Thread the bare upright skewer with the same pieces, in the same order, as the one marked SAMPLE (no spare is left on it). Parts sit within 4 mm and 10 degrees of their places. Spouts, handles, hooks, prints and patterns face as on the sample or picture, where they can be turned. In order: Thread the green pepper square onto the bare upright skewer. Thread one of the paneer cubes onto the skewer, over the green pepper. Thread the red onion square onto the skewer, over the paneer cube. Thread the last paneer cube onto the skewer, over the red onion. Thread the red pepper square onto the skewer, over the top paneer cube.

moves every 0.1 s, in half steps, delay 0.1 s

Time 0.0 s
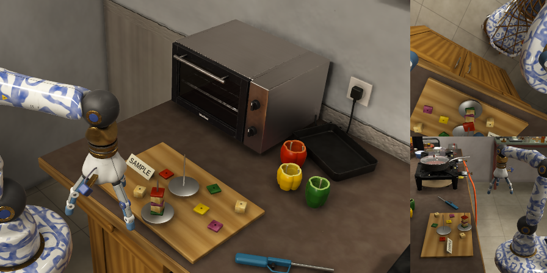C535 R454705470499600500429499571142t500418647i571541647m429541647e374645487

hold
R500494500
R500482500e500482500
R500468500e500464500
R500456500e500456500
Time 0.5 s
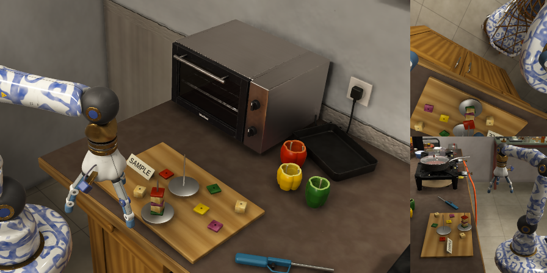C535 R454703470499600500429499571142t500418647i571541647m429541647e374644487

R500446500e500458500
R500450500e500458500
R500458500e500458500
R500460500e500458500
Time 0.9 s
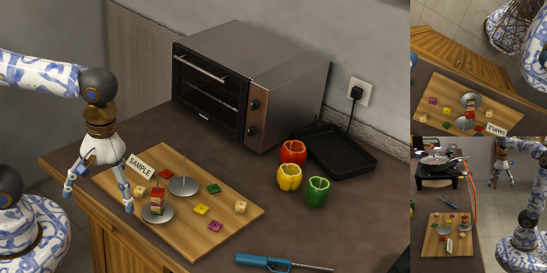C535 R454692470499600500429499571142t500418647i571541647m429541647e374634487

R500460500e500458500
R502460501e500458500
R502466501e500458500
R500480500e500470500
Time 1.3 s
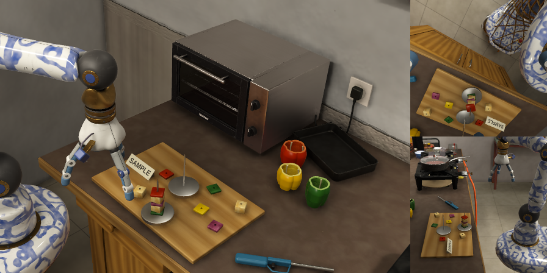C535 R454683470499600500429500571142t500418647i571541647m429541647e374625487

hold
hold
hold
hold
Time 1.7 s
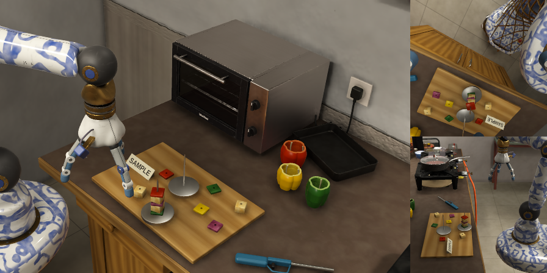C535 R454681470499600500429499571142t500418647i571541647m429541647e374621487

R501500503
R509506513500506500500t500506500i495497500m505497500
R520512528501514498500t500512500i490494500m510494500
R534520548501522498500t500511500i490494500m510494500
R543526563500530500500t500509499i491495499m509495499
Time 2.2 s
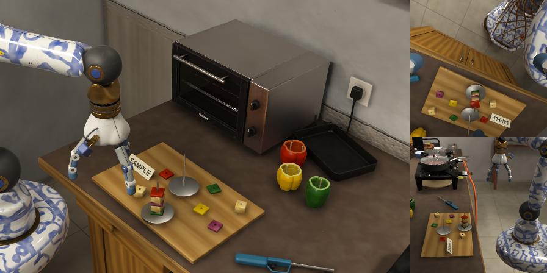C535 R457683475500600500434500575130t500427647i563537647m437537647e376621487

R550530571500534500500t500506500i491495500m509495500
R551530574500534500500t500505500i490495500m510495500
R553532575501534498500t500506500i490494500m510494500
R553532575501536498500t500507500i490494500m510494500
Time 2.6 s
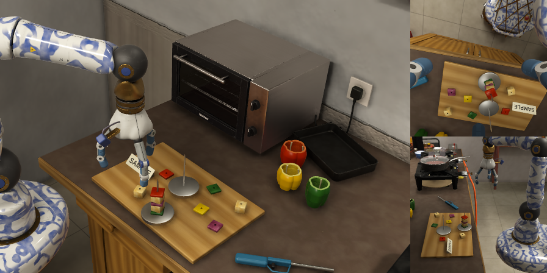C535 R467690490499600500455500589108t500435647i552530647m448530647e385620492

R551530574501536498500t500508500i490494500m510494500
R551530574501534498500t500508500i490494500m510494500
R553532575501536498500t500508500i490494500m510494500
R553532575503536499500t500508500i490494500m510494500
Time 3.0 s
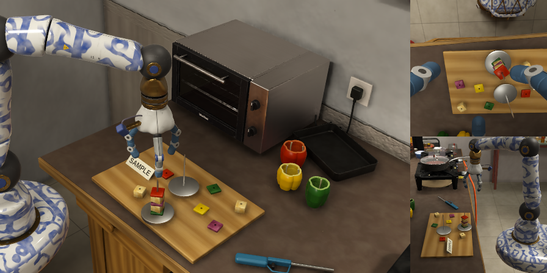C535 R478697506500600499480501598083t500445647i541523647m459523647e397621498

R553532575503536499500t500509500i496497500m504497500
R551530574501534498500t500510500i495497500m505497500
R551532574501534498500t500512500
R551532574501536498500t500502500i495498499m505498499
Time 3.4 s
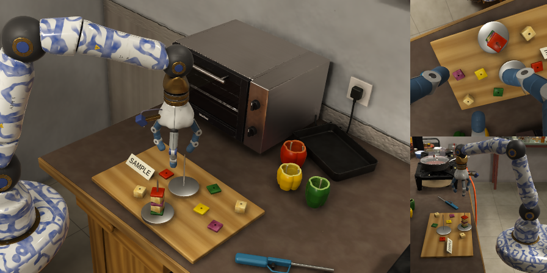C535 R489704522499600499507501600065t500456647i534519647m466519647e410625507

R553532575501536498500t500511498i483490495m517491495
R553530575501534498500t500504500i499500500m501500500
R553530575501534498500t500510498i492495498m508495498
R552532572501536498500t500500501i508504502m492504502
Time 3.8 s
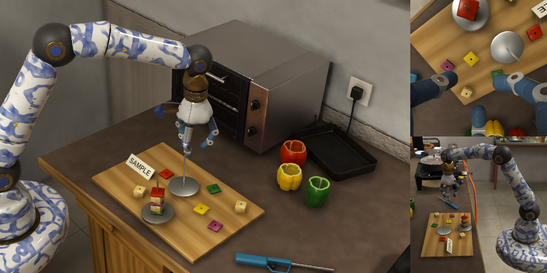C535 R501711538499600499533501594045t500465646i525514645m475515645e422632517

R552532572504536497500
R552530572504534497500
R548528570501532498500
R546528565501530498500i501501500m499501500
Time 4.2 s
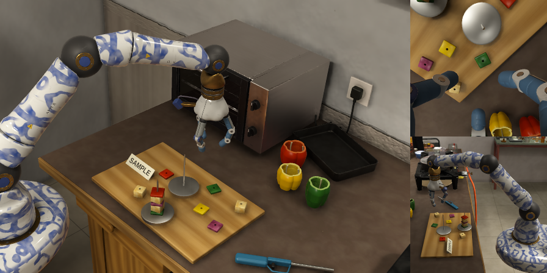C535 R512718554499600500556500583054t500465647i530517646m470517646e434644528

R537522552501520498500
R524514532
R511506514
R505500504
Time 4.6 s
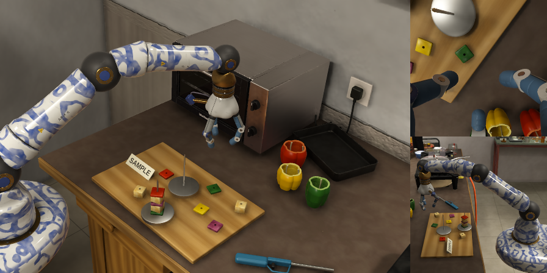C535 R518722564500600499566501575055t500465647i531518646m469518646e443656534

hold
hold
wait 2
R498518495i499500500m501499500
R494538490
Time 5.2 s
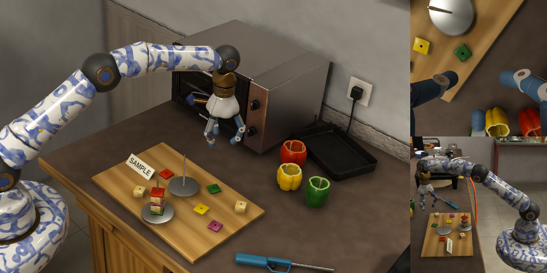C535 R519722564500600500566500576055t500465647i531518646m469518646e443657534

R490564484
R488584479
R488594479
R489590481
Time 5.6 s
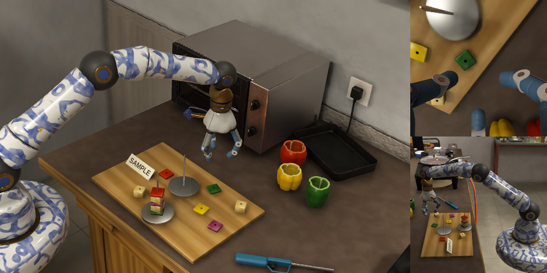C535 R517735561500600500565500576054t500465647i530518646m470517646e442656534

R493568488e504512511
R495546493
R497524496
hold
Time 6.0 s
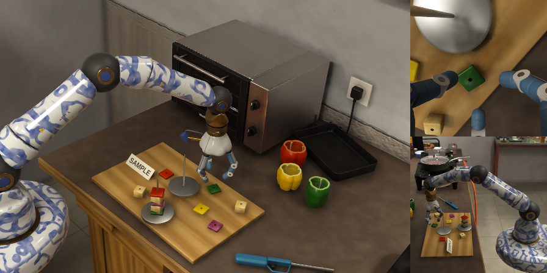C535 R515750558500600500566500576054t500465647i530518646m470517646e443658536

hold
hold
R500510500
R502522501
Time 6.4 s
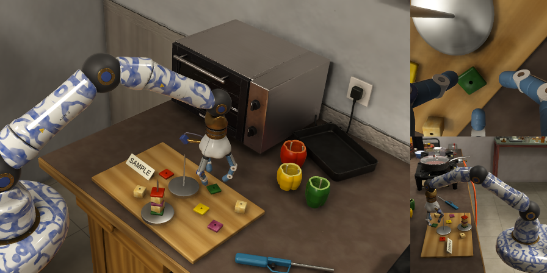C535 R515752558500600500566500576054t500465647i530518646m470517646e443658536

R502532501
R500534500
R500526500
R500518500
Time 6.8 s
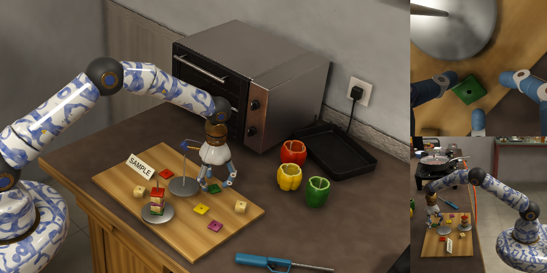C535 R515759558500600500566500576054t500465647i530518646m470517646e444661537

R500514500
R500512500
hold
hold
R500510500t500505500i496497500m505498500
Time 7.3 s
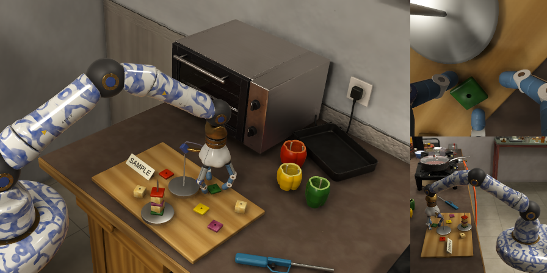C535 R515760558500600500566500576053t500465646i530518646m470517646e445662537

R500508500t500511500i491495500m509495500
Rt500512500i491494500m510494500
R501508503t500512500i491494501m505497501
Rt500503499i498498499m503498499
Rt500505498i497498498m506496497
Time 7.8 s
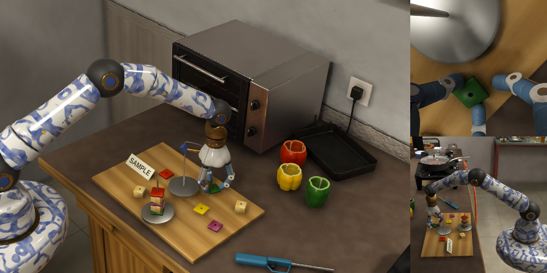C535 R515760557500600499566501575037t500472647i522513646m477514647e445662537

Rt500504497
Rt500509497i495497498m508494497
R501504503t500509498i496498499
R501488503
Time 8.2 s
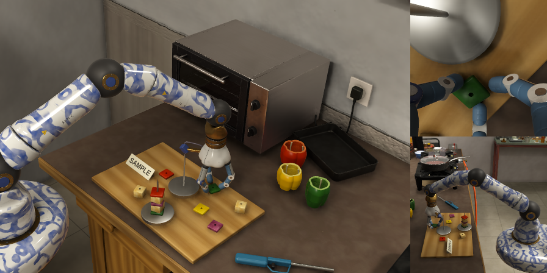C535 R515760558500600499566501575034t500472646i519511644m479514646e445662537

R499464502503498499500
R493432501501488498500m505491497
R485410499500478500500
R474400498500472500500
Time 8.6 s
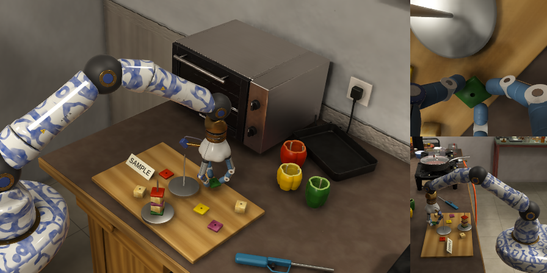C535 R515753558500600500563500578030t500474646i516509644m480515646e443658535

R463398498500470500500
R449400495499468502500
R438406494499468502500
R433418496499470502500
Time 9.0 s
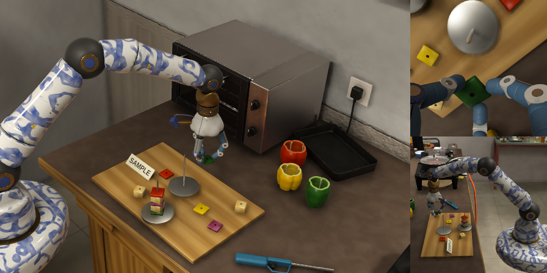C535 R507731557501600500544499590030t500474647i516509644m479514646e433645530

R433428496499472502500
R446448496499482502500
R463466498
R482484500
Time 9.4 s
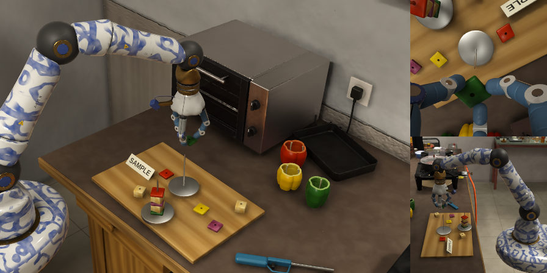C535 R494716556501600501526499597030t500474647i516509644m479514646e421634524

hold
hold
hold
R503518499
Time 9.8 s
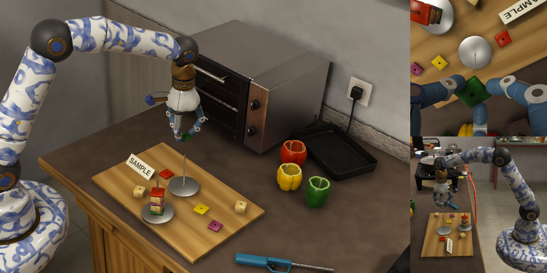C535 R491714556500600500526500597030t500474647i516509644m479514646e419632523

R504538500m505490497
R504554500
R503560499
R501550498
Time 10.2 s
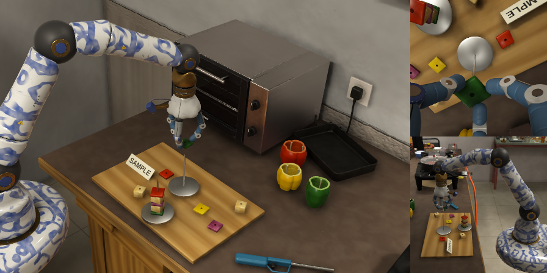C535 R492721556500600500526500597030t500474647i516509644m479514646e421634524

R500534500
R500516500
hold
hold
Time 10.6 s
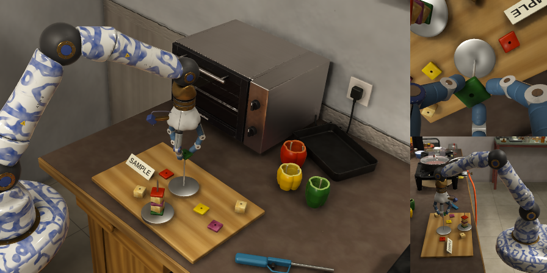C535 R492729556500600500526500597030t500474647i516509644m478513647e423635526

Rt500510497i496498499m510488495
R500502500t500514495i491495496m515485492
R500508500
R500516500m515485491
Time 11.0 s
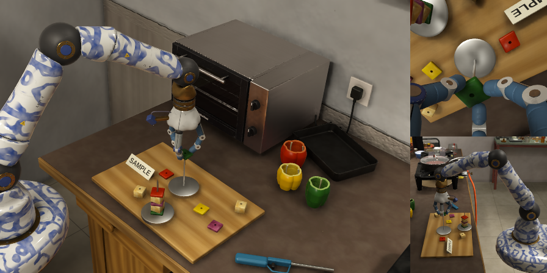C535 R492729556500600500526500597028t500474647i513508643m479513646e423635526

hold
hold
hold
R500522500e503508512
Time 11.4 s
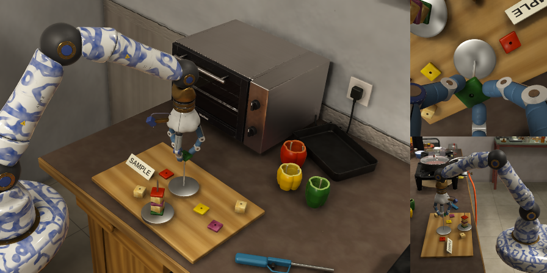C535 R492730556500600500526500597026t500474647i512507642m479513646e424636526

R500540500
R502552501
R501556498
R500560500
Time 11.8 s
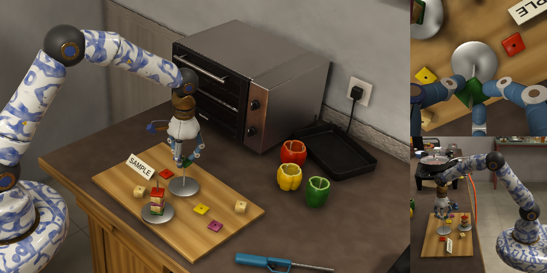C535 R492738556500600500526500597026t500474647i512507642m480513646e425638528

R502558501i494498497m513484492
R500556500
R500552500
R500542500
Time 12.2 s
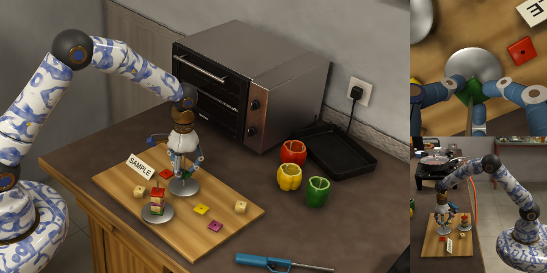C535 R492749556500600500526500597026t500474647i512507642m479513646e428641530

R501530498i495499498
hold
R500508500
hold
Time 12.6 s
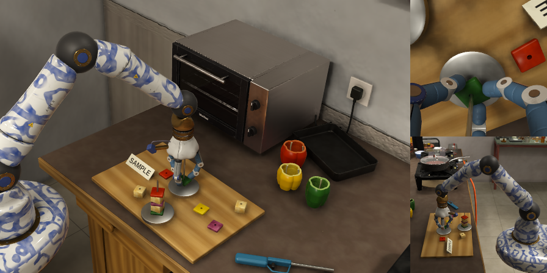C535 R492753556500600500526500597026t500474647i512507642m479512646e430643532

hold
R503502499t500507498i498499499m507492497
R503500499t500499500i499500500m501500500
Ri501500500m499500500
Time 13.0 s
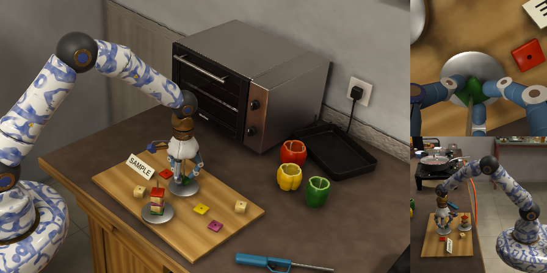C535 R492753556500600500526500597027t500474647i512507642m479513646e430643532

R500500500t500499500i501501500m499500500
Rt500499500i502502500m498500500
R500498500t500498499i502502500m498500499
R501486498t500494499i510506502m494502499
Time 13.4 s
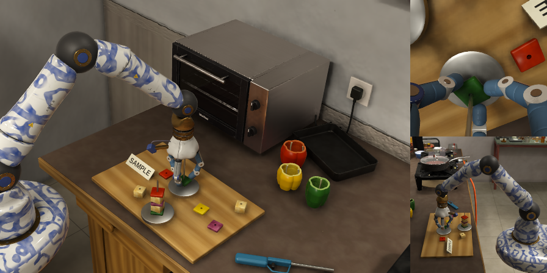C535 R492753556500600500526500597032t500471647i514508642m477515647e430643532

R501466498t500494499i511507503m493503500
R500442500500502500500t500497500i511506503m495502500
R499422502i507504502
R497410501500502500500t500502500m500500501
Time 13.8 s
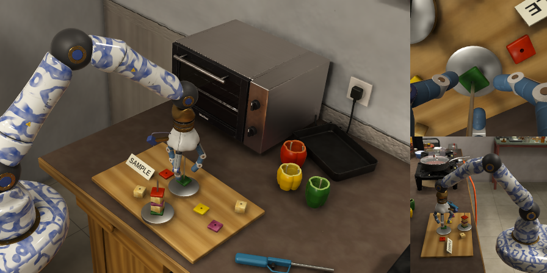C535 R492744556500600500527500596048t500466646i525514645m471517646e428640530

R489412495500504500500i502501501
R461442483i502501501
R432482471499502502500
R418514467499504502500
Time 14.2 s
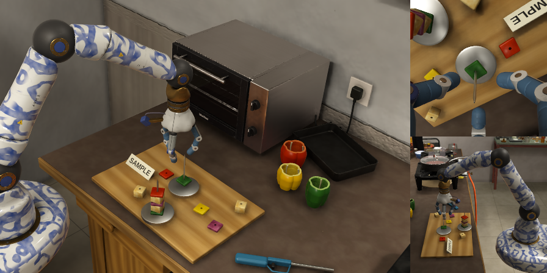C535 R486729554501600501529499596049t500467646i528516647m471517647e420633524

R418538467499504502500
R424554469499504502500
R431560473
R444566477499502502500
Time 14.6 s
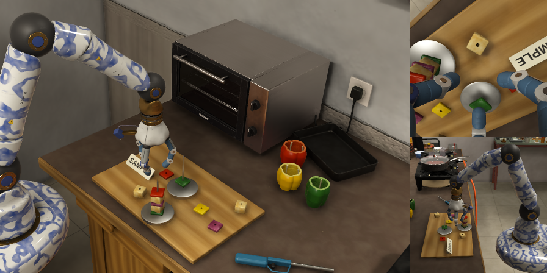C535 R469738547500600500531500595050t500467646i528516647m471517647e410627518

R460568482
R478556489500502500500
R491538496
R496518498
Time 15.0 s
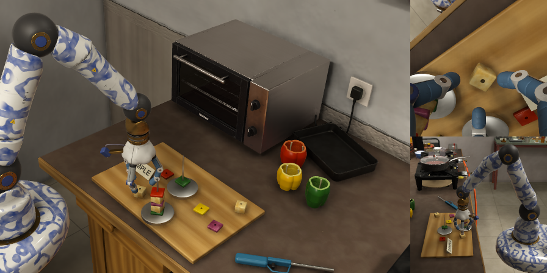C535 R462750544500600500533500595049t500467646i528516647m471517647e411628520

hold
hold
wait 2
R498512499
R496524498t500502501i497499500m503498500
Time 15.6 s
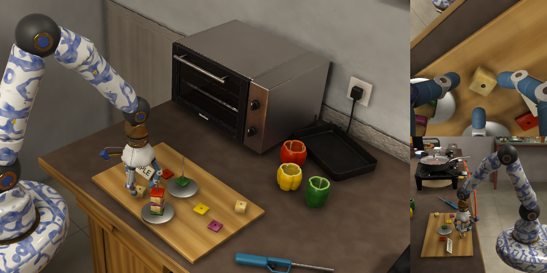C535 R462752544500600500533500595049t500467646i528516647m471517647e412629521

R498526499t500507501i493496500m508495500
R500520500t500511500i489494500m511493499
R500510500t500513500i489494500m511493500
Rt500503499i498498499m503498499
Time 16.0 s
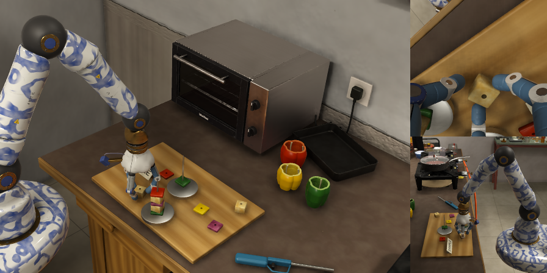C535 R462757544500600500533500595033t500476647i522513647m479512647e415630523

Rt500504498i493496496m508496496
Rt500506496i487494493m513494493
R500502500t500512494i481491490m519491489
R500502500i481492490m519492490
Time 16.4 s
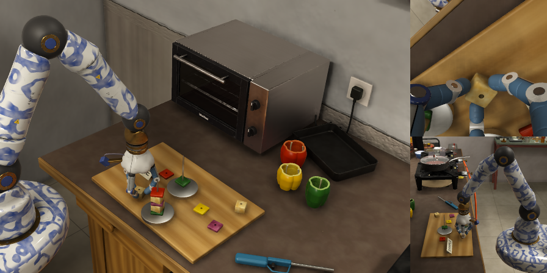C535 R461757544500600500533500595025t500482645i520509646m480508646e415631523

hold
hold
Rm519493491
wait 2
R502486501
R506468501500502500500
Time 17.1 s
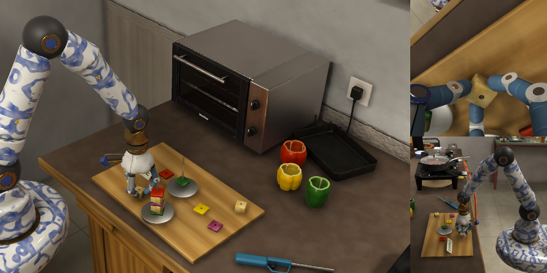C535 R461757544500600500533500595023t500483644i520509645m481508645e415631523

R520450505500508500500
R537436511500516500500
R548428517499522502500
R554424517500526500500
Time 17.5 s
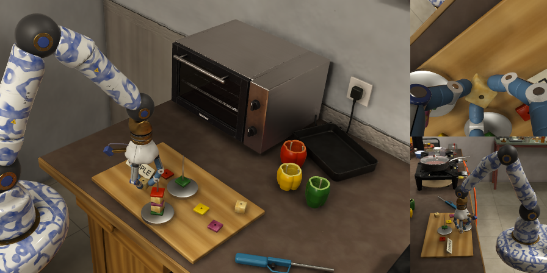C535 R466748545500600500538500592023t500483644i520509645m481508645e412629520

R557424516500526500500
R558424517500526500500e507506512
R559424520500526500500
R557426521500526500500
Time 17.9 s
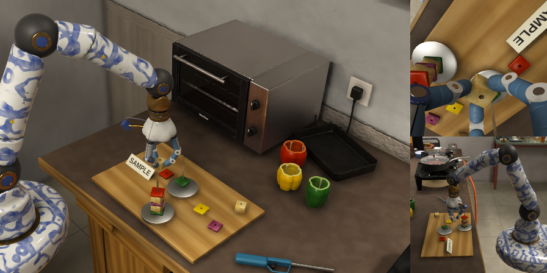C535 R478731549500600500555500583023t500483644i520509645m481508645e412629521

R554432517500526500500
R548440515500522500500
R537454511
R523470507501504498500
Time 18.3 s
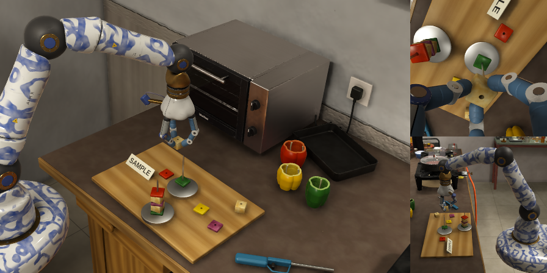C535 R489716553500600500569500572023t500483644i520509645m481508645e416632524

R512486503
R504496500
Ri481493491m519494491
R500500500
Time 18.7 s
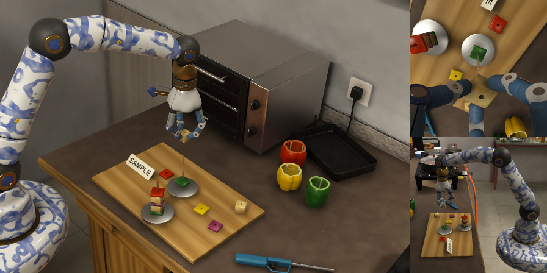C535 R492712554500600500571500571023t500483644i520509645m481508645e418633525

R500502500
R498514499
R499528497
R499544497
R499554497
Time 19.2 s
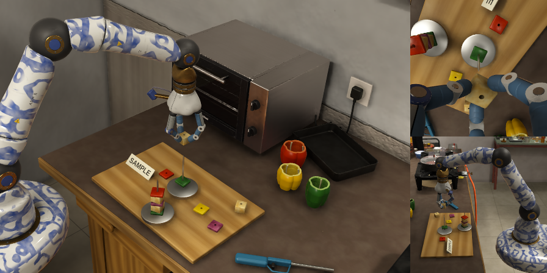C535 R492715553500600500571500571023t500483644i520509645m481508645e418633525

R498548499
R498534499
R498524499
R500522500
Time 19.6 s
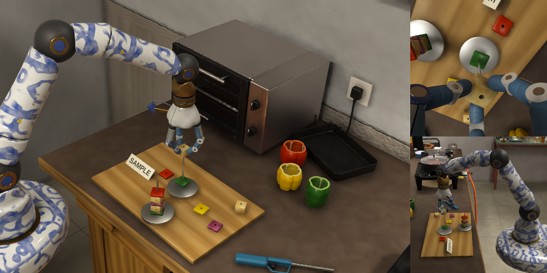C535 R492725553500600500571500571023t500483644i520509645m481508645e420634526

R500522500
R500522500
Rt500507497i481494491m520494491
R500508500
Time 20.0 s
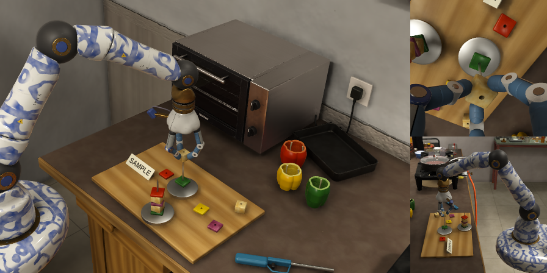C535 R492729553501600500571499571023t500483644i520509645m481508645e421635527

hold
hold
R499516502
R499530502
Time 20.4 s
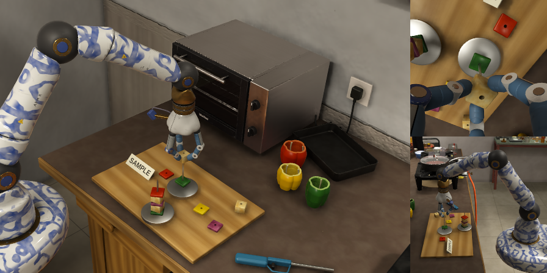C535 R492730553501600500571499571023t500483644i520509645m481508645e421635527

R500538500
R500540500
R499542502
R499542502
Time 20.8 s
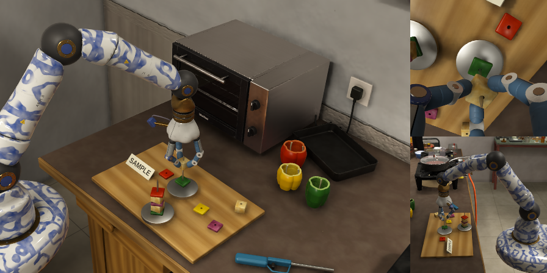C535 R492736553501600500571499571023t500483644i520509645m481508645e423637529

R500542500
R500542500m520495490
R499542502
R499540502
